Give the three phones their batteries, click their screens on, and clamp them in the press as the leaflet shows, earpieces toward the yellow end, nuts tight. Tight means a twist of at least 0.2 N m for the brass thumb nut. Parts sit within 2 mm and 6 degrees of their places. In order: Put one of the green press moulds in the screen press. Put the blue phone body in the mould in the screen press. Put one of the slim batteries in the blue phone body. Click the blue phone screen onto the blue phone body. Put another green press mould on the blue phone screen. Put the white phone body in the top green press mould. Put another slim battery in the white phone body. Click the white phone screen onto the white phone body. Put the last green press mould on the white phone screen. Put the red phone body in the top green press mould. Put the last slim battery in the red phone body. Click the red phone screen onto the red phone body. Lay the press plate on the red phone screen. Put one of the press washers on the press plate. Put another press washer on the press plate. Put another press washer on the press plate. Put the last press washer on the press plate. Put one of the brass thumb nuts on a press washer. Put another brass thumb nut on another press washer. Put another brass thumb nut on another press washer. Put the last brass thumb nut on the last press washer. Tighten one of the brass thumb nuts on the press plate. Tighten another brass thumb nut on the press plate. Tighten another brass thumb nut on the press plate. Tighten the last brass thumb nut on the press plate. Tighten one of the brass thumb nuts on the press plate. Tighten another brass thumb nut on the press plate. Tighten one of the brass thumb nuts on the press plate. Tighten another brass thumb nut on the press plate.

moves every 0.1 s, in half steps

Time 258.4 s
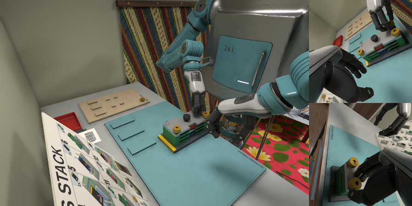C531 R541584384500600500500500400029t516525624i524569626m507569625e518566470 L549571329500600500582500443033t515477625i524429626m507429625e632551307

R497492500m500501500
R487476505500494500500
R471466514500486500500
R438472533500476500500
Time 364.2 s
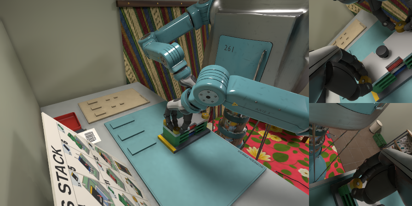C531 R541585384499600501588501452017t510532623i524562625m506565625e495541460 L520585353500600499550499413016t519468624i524438625m506436624e597545312

R501498499499616499500t505509498i499496499m500495499e519532568 L497498500500618500500t498488496i499505498m500505498
R501498499499616499500t504502500i499500500m500499500 L496500502501618499500t499497500i500501500m500501500
R503498500499596499500t504499500i499501500m500502500 L496498502501598499500t499501500i501500500m500499500
R500500500499514499500t504498500i499502500m500502500 L499498501500516500500t498501500i500499500m500498500
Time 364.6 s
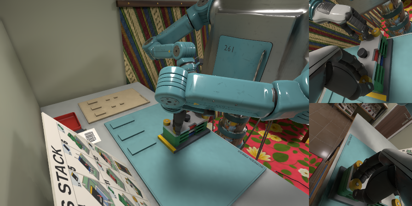C531 R541584384500600500528500404019t508530623i524564625m506565625e500548470 L520585352500600500473500404019t521470624i524436625m505436624e578536322

R500502500500432500500t504498500i500502500m500503500 L499500501500432500500t497502500i500499500m500497500
R497502500501392501500t502498500i500503500m500503500 L503500500500392500500i500499500m500498500
R497500500503384500500m500502500 L503500500500386500500t500500499m500499500
R497500500501384499500m500499500 L501500501501386501500i500499499m500501500
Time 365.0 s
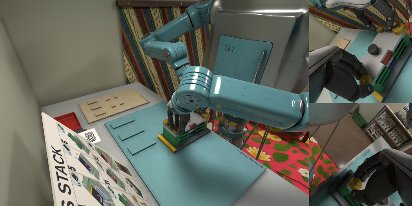C531 R541585384499600500579501439025t511528623i524567625m506569625e495540463 L520585352500600498536498407023t518472624i524435625m505433624e593543313

R500498500501384499500t504500501i500498500m500499500 L501500501501384501500t497499500i499501500m501500501
R501498499501382499500t504503501i500496500m500496500 L502498504501384501500t497502501i499499501m501503501
R501498499501386499500m500496500 L502498504501388501500t497502501i500498501m501501501
R500500500500450500500t501501500i500499500m500498500 L499498501501452501500t500488497i499505499m500505498
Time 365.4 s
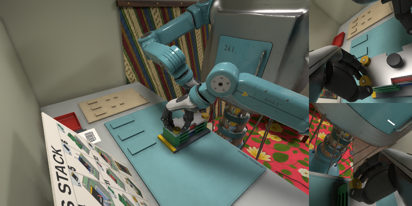C531 R541585384500600500598500518021t515529625i524565626m506566625e497537443 L520584353500600499593499464025t516473624i524433626m506434626e605550312

R500500500501540501500t501509498i499495499m500498499 L500500500500542500500t502476492i499512496m499511495
R500500503501598501500t501516495i498492497m500495497 L499502499499598499500t502474491i498513496m499513495
R500500503500614500500m500494497 L499500499501614499500t500480493i499508497m500510496e450466501
R501500501499616499500i499492498m500493498 L497500500503618500500t497480493i499508497m500510496
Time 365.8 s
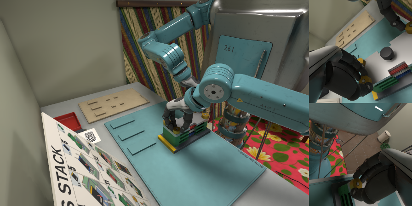C531 R541585384499600500595501467017t511531624i524563625m506565624e495539456 L520585353500600499564499423016t520468623i523437624m506437624e600545311

R503500500500616497500t506513496e511522580 L497500500503618500500t495482494i499508498m500508497
R501500499500616497500t509513497e531548564 L499498501501618499500t493484494i499507498m500507497
R501500499500616500500t511512497i498494498 L499498501501620499500t491485495m501506498
R503498500500600500500t512509498i498495498m499496498 L503498503501602499500t491487496m501504499
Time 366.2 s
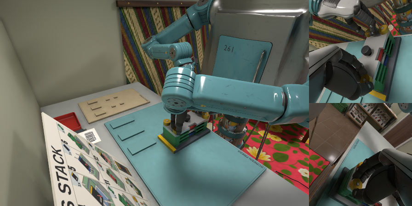C531 R541585384500600501539501408017t509531623i525561625m507565625e500547469 L519585352500600500484500401017t522468624i524434625m505439624e581537319

R499498499497558500500t511508499i498497499m499496499 L503498503500558500500t490488496m501503499
Rt507507498m500495498 L504498501499520499500t489488496i499508498m501502499
Rt505508498 Lt493488496m501500499
Lt495489496
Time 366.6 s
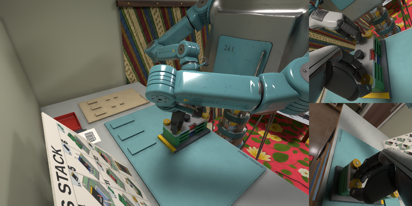C531 R541585384500600500515499401018t514530624i524563625m507565625e503551471 L519585353499600500461500408017t516469624i524434625m505439624e575534324

L500500500500500500500i499508498m501499500
hold
Lt495490497m501500500
L503500500t499491498
hold
